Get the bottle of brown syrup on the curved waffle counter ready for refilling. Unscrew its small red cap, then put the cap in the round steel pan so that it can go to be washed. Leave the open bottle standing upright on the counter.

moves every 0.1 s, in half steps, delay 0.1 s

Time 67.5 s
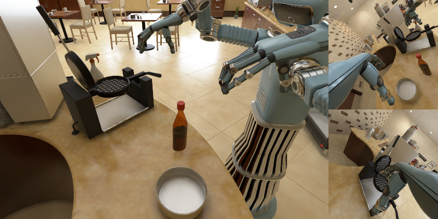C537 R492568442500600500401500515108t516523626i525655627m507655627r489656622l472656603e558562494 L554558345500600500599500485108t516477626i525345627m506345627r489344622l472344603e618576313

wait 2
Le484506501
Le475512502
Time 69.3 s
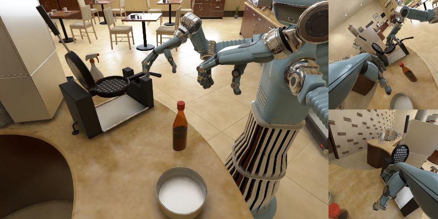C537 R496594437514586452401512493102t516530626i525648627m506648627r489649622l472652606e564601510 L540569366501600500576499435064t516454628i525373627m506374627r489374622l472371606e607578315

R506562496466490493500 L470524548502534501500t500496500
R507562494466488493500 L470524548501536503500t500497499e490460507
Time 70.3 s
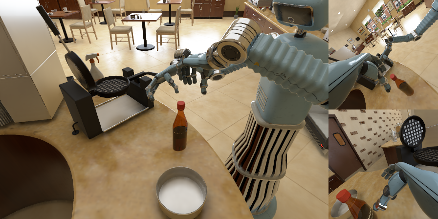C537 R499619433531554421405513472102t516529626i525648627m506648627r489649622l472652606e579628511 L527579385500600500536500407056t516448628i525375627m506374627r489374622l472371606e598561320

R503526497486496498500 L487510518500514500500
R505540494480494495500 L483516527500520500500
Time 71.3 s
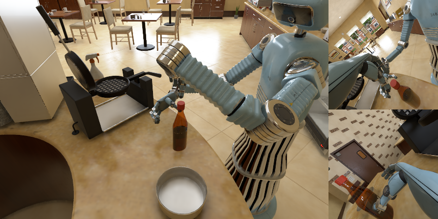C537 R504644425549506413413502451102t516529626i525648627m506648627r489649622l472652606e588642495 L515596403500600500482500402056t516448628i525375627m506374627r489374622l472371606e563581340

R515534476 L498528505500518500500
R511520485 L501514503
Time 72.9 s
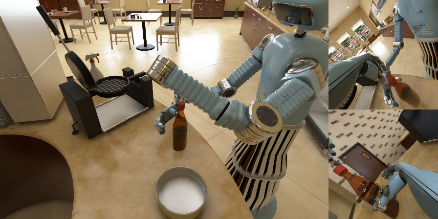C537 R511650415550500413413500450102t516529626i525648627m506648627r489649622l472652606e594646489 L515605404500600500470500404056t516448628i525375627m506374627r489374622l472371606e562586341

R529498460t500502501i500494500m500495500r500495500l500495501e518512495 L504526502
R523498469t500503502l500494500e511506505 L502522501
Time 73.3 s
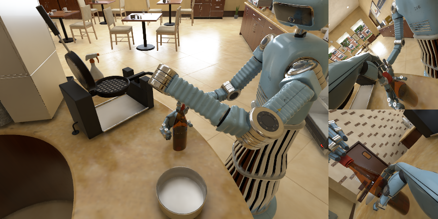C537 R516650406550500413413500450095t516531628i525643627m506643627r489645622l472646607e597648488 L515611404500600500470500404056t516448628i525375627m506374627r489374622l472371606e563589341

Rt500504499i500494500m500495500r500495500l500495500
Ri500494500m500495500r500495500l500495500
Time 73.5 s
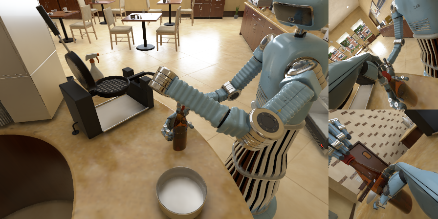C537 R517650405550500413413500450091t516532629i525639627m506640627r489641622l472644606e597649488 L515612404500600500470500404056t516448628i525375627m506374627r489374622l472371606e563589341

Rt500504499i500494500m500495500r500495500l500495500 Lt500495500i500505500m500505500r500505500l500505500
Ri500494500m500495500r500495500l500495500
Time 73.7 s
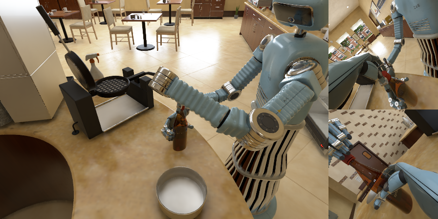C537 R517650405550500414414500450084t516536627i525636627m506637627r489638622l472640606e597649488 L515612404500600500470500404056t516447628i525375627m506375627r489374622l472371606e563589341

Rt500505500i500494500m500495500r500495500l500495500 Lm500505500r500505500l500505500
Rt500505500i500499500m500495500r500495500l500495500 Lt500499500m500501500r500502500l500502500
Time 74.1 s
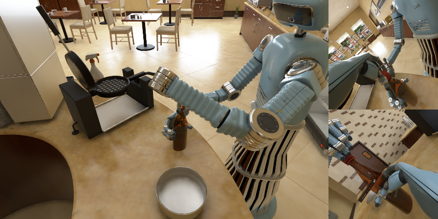C537 R517650405550500414414500450074t516541627i525632627m506632627r489633622l472633606e597649488 L515612404500600500470500404047t516443628i525380627m506380627r489379622l472377606e563589341

Rt500507501i500491501m500497500r500498500 Lt500496500i500504500m500503500
Rt500515502i499486501m500494500r500497500l500499500 Lt500501499i500499500m500499500
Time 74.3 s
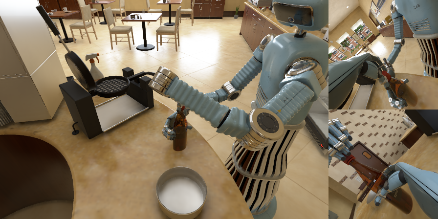C537 R517650405550500414414500450074t516541627i525632627m506632627r489633622l472631606e597649488 L515612404500600500470500404043t516441628i525382627m506381627r489379622l472377606e563589340

Rt500522501i499483500m500492500r500496501l500499500 Lm500499500
Rr500495501
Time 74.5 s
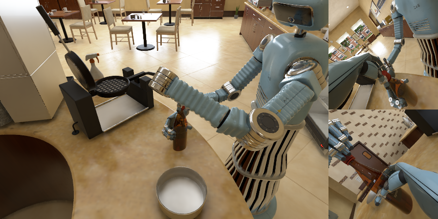C537 R517650405550500414414500450069t516545629i525630628m506631627r489632622l472631606e597649488 L515612404500600500470500404043t516441627i525382627m506381627r489379622l472377606e563589340

Ri499483499m500491499l500498501 Li500499500
Lt500495499i500505500m500505500r500505500l500505500
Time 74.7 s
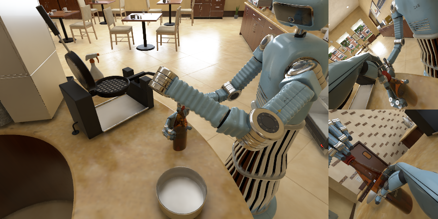C537 R517650405550500414414500450068t516546629i525630628m506631627r489632623l472631606e597649488 L515612404500600500470500404043t517440627i525381627m506380627r489379622l472377606e563589341

hold
Lt500495499i500505500m500505500r500505500l500505500
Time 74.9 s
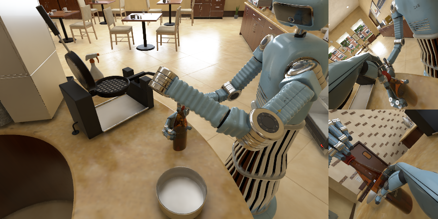C537 R517650405550500414414500450068t516546629i525630627m506631627r489632623l472630606e597649488 L515612404500600500470500404041t517439627i525382627m506381627r489381622l472378606e563589341

Lt499495501i500505500m500505500r500505500l500505500
Lt499495501i500500499m500505500r500505500l500505500
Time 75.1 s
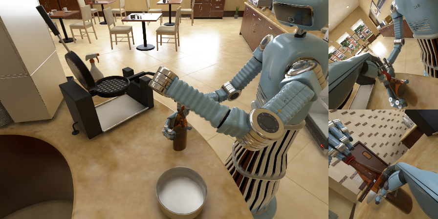C537 R517650405550500414414500450068t516546629i525630627m506631627r489632623l472630606e597649488 L515612404500600500470500404032t517434626i525385627m506386627r489385622l472382606e563589341

Lt500500501i500499500m500505500r500505500l500505500
Lt500495499i500503500m500501500r500504500l500504500
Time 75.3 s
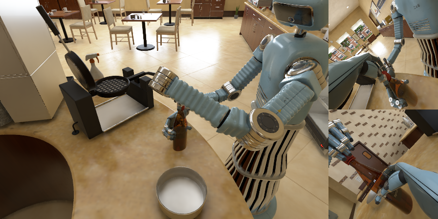C537 R517650405550500414414500450068t516546629i525630627m506631627r489632623l472630606e597649488 L515612404500600500470500404028t516431628i525386627m506388627r489388622l472386606e563589341

Lt501487497i499509499m500503499
Lt501485497i499509499
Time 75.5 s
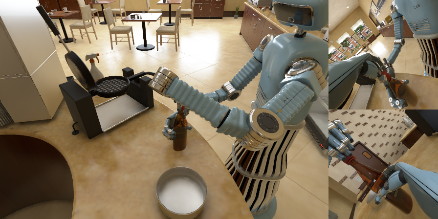C537 R517650405550500414414500450068t516546629i525630627m506631627r489632623l472630606e597649488 L515612404500600500470500404027t516431627i525386627m506388628r489391622l472389606e563589341

Lt501487497i499509499m500504499
L502498501500496500500t501487496i499511498m500505498
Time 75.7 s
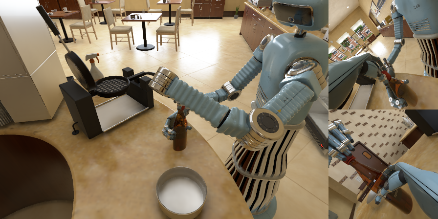C537 R517650405550500414414500450068t516546629i525630627m506631627r489632623l472630606e597649488 L515612404500600500470500404024t516428627i525386627m506387627r489391622l472389606e563589341

L502498501500476500500m500506498e527492470
L503500499500450500500i499512498
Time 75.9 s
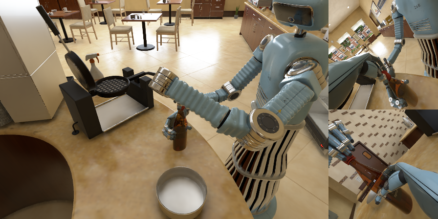C537 R517650405550500413413500450068t516546629i525630627m506631627r489632623l472630606e597649488 L515612405500600500474500403025t515428626i525386627m506387627r489391622l472389606e565589338

L503500497497428501500t503486497m500508499
L503498499497414501500t504484496i498514497m500509498
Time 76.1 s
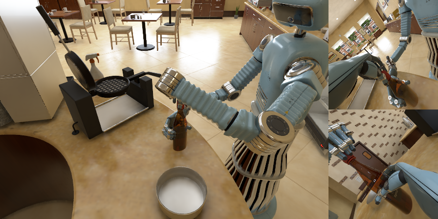C537 R517650406550500414414500450068t516546629i525630627m506631627r489632623l472630607e597649488 L516612404501600500497500400024t514427626i526387627m507386627r489391622l472389606e574587330

R502500501500500500500 L502500501499410502500t505483496i497515497m500510498
L502500501499414502500
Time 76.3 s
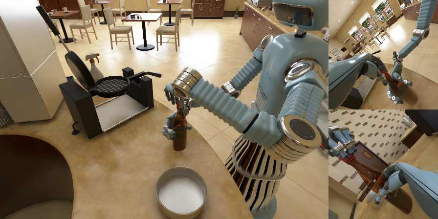C537 R517650405551500414414500449068t516546629i525630627m506631627r489632623l472630607e597648488 L516612404501600499530499405024t514426626i526386627m507386627r489391622l472389606e583581323

R503500499 L504500500499420502500
L505500502499426502500
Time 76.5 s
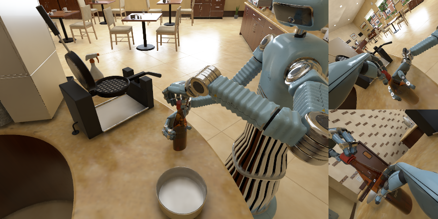C537 R517650405551500414414500449068t516546629i525630627m506631627r489632623l472630607e597648488 L516612404501600499559499419023t516426626i525386627m507386627r489391622l472389606e589573321

L505502502500426500500e493492506
L502502501498418499500
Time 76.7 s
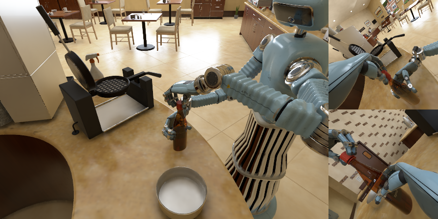C537 R517650405551500414414500449068t516546629i525630627m506631627r489632623l472630607e597649488 L517612405500600499579499439023t516426626i525386627m507386627r489391622l472389606e590572321

L499502502498410499500
L497500503500406500500
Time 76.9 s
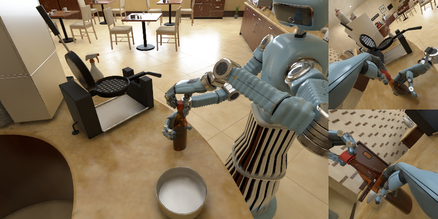C537 R517650405551500414414500449068t516546629i525630627m506631627r489632623l472630607e597649488 L517612405501600500595499468023t516426627i525386627m507386627r489391622l472389606e581577325

L498500504498408499500e372524598
L500500504496420498500e393480601
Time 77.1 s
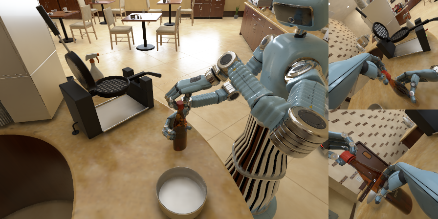C537 R517650405550500414414500450068t517547629i525630627m506631627r489632623l472630607e597649488 L516612405500600502600500504023t516426627i525386627m507386627r489391622l472389606e567580335

L500500504496432498500e421448591
Re503500499 L501500503497438497500e444410580
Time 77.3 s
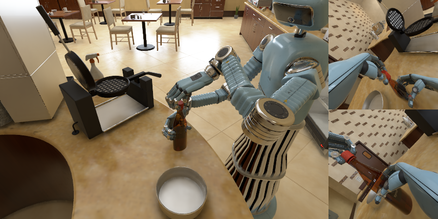C537 R517650405551500414414500449068t517547629i525630627m506631627r489632623l472630607e597648488 L516612406499600501595500532023t516426627i525386627m507386627r489391622l472389606e559575345

L500500500497442497500e464390574
L500498500497452497500t502489497i499510499m500507499e478410567
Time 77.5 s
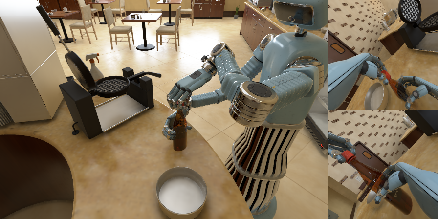C537 R517650405551500414414500449068t517547629i525630627m506631627r489632623l472630607e597648488 L516612406499600501588500548023t516426627i525386627m507386627r489391622l472389606e556569349

L499498497499470497500t501497500i500502500m500502500
L499498497501486498500t500502499i500499500m500499500r500498500l500498500e497480516
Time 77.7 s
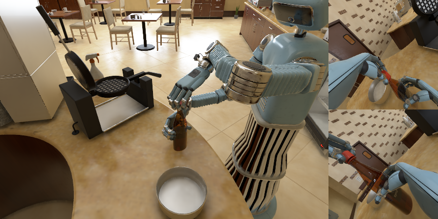C537 R517650405551500414414500449067t517547629i525630627m506631627r489632623l472630607e597648488 L516612406499600500577501564023t516426627i525386627m507386627r489391622l472389606e553559357

Lt500503499i500496500m500496500r500496500l500496500
Lt500508500i500493500m500493500r500491500l500491500
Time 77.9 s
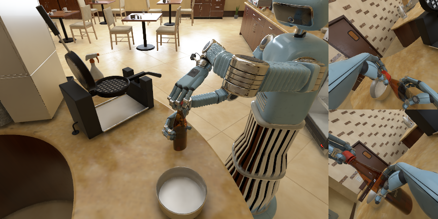C537 R517650405551500414414500449067t517547629i525630627m506631627r489632623l472630607e597648488 L516612406499600500573500569028t515429627i525385627m507385627r489390622l472388606e553556359

Lt501514501i499490500m500490500r500488500l500489500
Lt501515501i499496500m500496500l500491500
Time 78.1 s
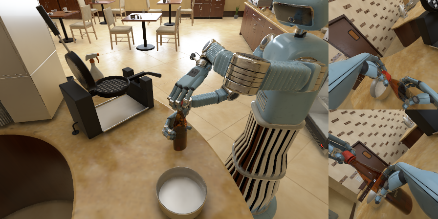C537 R517650405551500414414500449068t517547629i525630627m506631627r489632623l472630607e597648488 L516612406500600500573500569033t515432626i525382627m507382627r489387622l472384606e553556359

Ll500495500
L502500501500508500500t500502500i500502500
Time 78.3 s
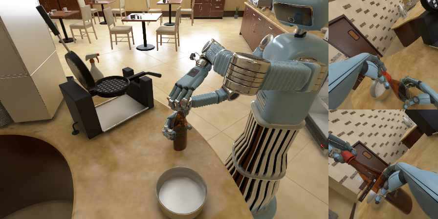C537 R517650405551500414414500449068t517546629i525630627m506631627r489632623l472630607e597649488 L516612406500600500573500569050t516443628i525377627m507377627r489378622l472376606e553556358

L502500501500530500500e523486469
L502500496500554500500
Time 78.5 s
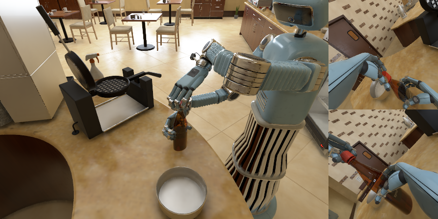C537 R517650405550500414414500450068t517546629i525630627m506631627r489632623l472630607e597649488 L516612406500600500577500564050t516444628i525378627m507378627r489378622l472375606e555555355

L502500495500576500500
L502498496500588500500
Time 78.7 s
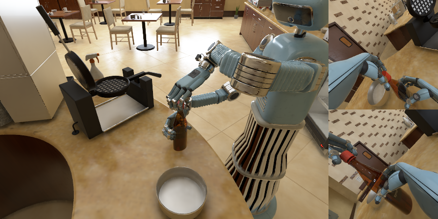C537 R517650405550500414414500450068t517546629i525630627m506631627r489632623l472630607e597649488 L516612406500600500590500544049t516444628i525378627m507378627r489378622l472375606e563555345

L503498497500594500500
L503500499503592499500
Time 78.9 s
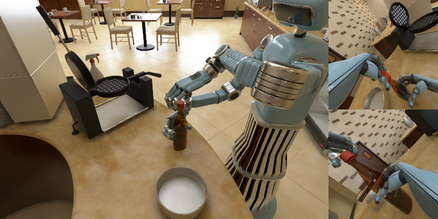C537 R517650405550500414414500450068t517546629i525630627m506631627r489632623l472630607e597649488 L516612405501600499599499510049t516444628i525378627m507378627r489378622l472375606e575555333

L503498499502582501500
L501496498502576501500
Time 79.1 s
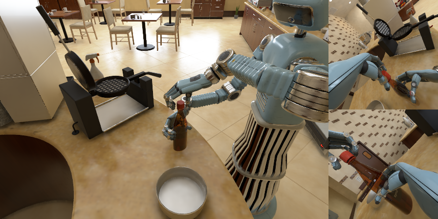C537 R517650405550500414414500450068t517546629i525630627m506631627r489632623l472630607e597649488 L517612405502600499597498476049t516444628i525378627m507378627r489378622l472375606e586555326

L499498497502568501500
L497498497504560502500
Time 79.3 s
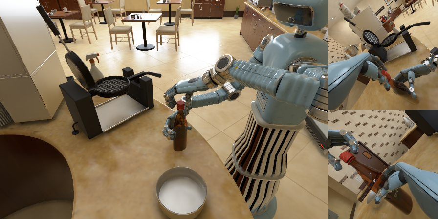C537 R517650405550500414414500450068t516546629i525630627m506631627r489632623l472630607e597649488 L517612405501600498586498450049t516444628i525378627m507378627r489378622l472375606e591555324

L497496497504554502500
L496496498502554501500
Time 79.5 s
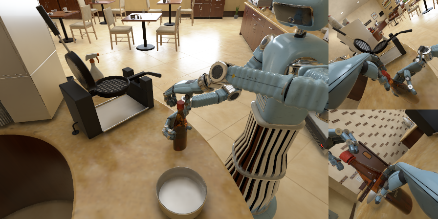C537 R517650405550500414414500450068t516546629i525630627m506631627r489632623l472630607e597649488 L517612404501600499573499432049t516444628i525378627m507378627r489378622l472375606e592556323

L496498498500558500500
L496498500502560501500e461530509
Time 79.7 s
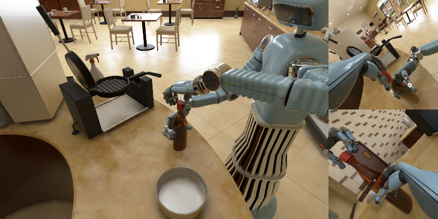C537 R517650405550500414414500450068t516546629i525630627m506631627r489632623l472630607e597649488 L516612404500600498557499418049t516444628i525378627m507378627r489378622l472375606e590557324

L497500501503566499500
L500500500501578498500
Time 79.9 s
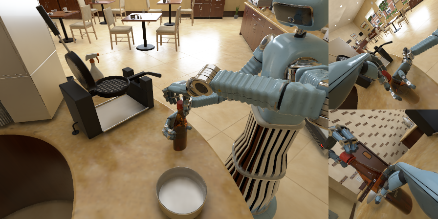C537 R517650405550500414414500450068t516546629i525630627m506631627r489632623l472630607e597648488 L516612404500600499535499406049t516443628i525378627m507378627r489378622l472375606e584561325

L498498504501584498500t500499500r500504500l500503500
L498500504501576498500t500494500i500504500m500502500
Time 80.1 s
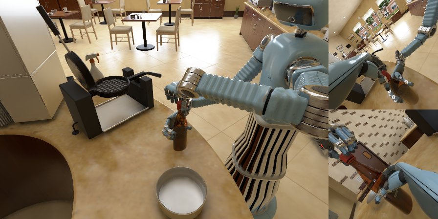C537 R517650405550500414414500450068t516546629i525630627m506631627r489632623l472630607e597648488 L516612404499600500505500400049t516443628i525378627m507378627r489378622l472375606e574566330

L499500502500556500500t500499500i500501500m500501500
L501498503498528499500t500493500i500505500m500503500
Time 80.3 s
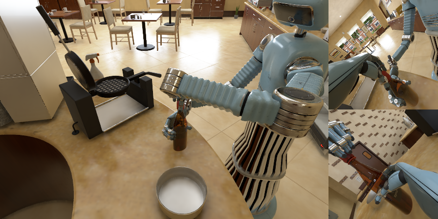C537 R517650405550500414414500450068t516546629i525630627m506631627r489632623l472630607e597648488 L515612404500600501478501402044t516440628i525380627m507379627r489381622l472378606e567569336

Rt499516499m500491500l501498501 L502500501498508499500t499500500i500501500m500501500
Lt500494500i500505500m500503500
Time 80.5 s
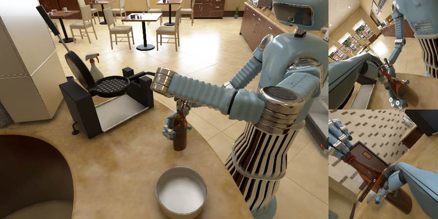C537 R517650405550500414414500450068t516546629i525630627m506631627r489632623l472630607e597648488 L515612405500600500471500404041t516438628i525382627m507380627r489382622l472378606e566570337

Lt500498499i500505500m500505500r500505500l500505500
Lm500505500
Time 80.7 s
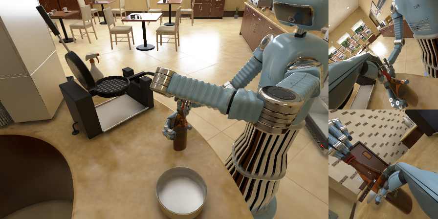C537 R517650405550500414414500450069t516545628i525630627m506631628r489632623l473630607e597648488 L516612404500600500470500404037t516437628i525384627m507382627r489382622l472378606e566570337

Lt500494501i500505500m500505500r500505500l500505500
Lt500496499i500499500m500505500r500505500l500505500
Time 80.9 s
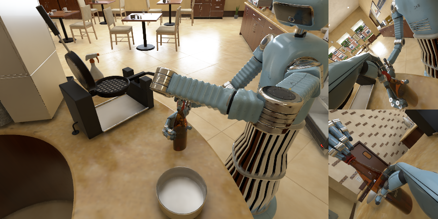C537 R517650405550500414414500450069t516545628i525630627m506631628r489632623l473630607e597648488 L516612404500600500471500404034t516436627i525386628m507385627r489385622l472382606e566570337

Lt500497500i500499500m500505500r500505500l500505500
Lt500498500i500501500m500501500r500505500l501505500
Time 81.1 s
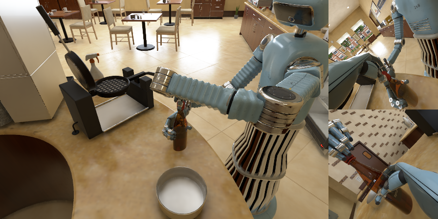C537 R517650405550500414414500450069t516545628i525630627m506631628r489632623l473630607e597648488 L516612404500600500471500404029t516433628i525386628m507388628r489389622l472386606e566570337

Lt500489499i500507499m500502499
Lt501485497i499509498m500504498
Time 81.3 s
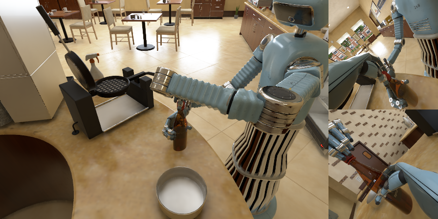C537 R517650405550500414414500450069t516545628i525630627m506631628r489632623l473630607e597648488 L516612404500600500471500404028t516431628i525387628m507388628r489392622l472389606e566570337

L500498500500494500500t501485496i499510498m500505498l500501500
L502498501500470500500m500506498
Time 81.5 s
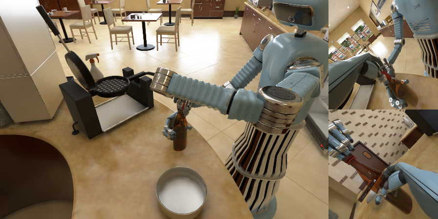C537 R517650405550500414414500450069t516545628i525630627m506631628r489632623l473630607e597648488 L515612404500600500471500404024t516428627i525388627m507387627r489393622l473389606e566570337

L502498501498446499500i499511499m500507499e560470455
L503498497497424501500t501486496i499512498
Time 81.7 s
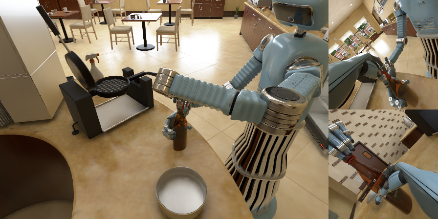C537 R517650406550500414414500450069t516545628i525630627m506631628r489632623l473630607e597648488 L515612405500600500486500401023t516427627i525387627m507387627r489393622l473390606e572567332

L503498499499414502500t502484495i498514497m500509498
L504498500501422503500t502483495i498515497m500510498
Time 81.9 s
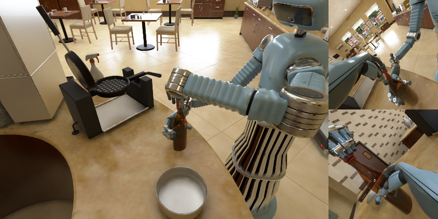C537 R517650405550500414414500450069t516545628i525630627m506631628r489632623l473630607e597648488 L516612404500600499517499402023t516426627i526387627m507386627r489393622l473390606e583562326

L503500499500434500500
L502500501500438500500
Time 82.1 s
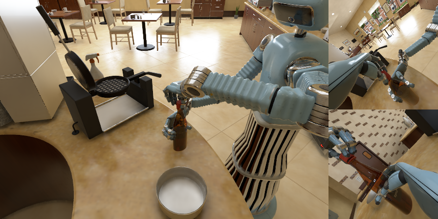C537 R517650405551500414414500449069t516545628i525630627m506631628r489632623l472630607e597648488 L516612404500600500544499410023t516426627i525387627m507386627r489393622l473390606e589559323

L504500502499442502500
L504500502500444500500
